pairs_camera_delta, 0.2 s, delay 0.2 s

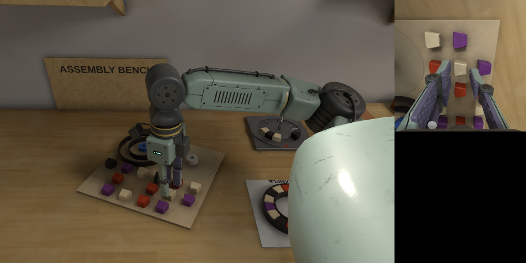R -67 120 682, -3 82 56, -35 52 -78, 29. Base. Camera 543, 3 -82 -57

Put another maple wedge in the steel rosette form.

position x=+0 y=+16 z=+12 rotation rx=+0.0 ry=+0.0 rz=+0.1
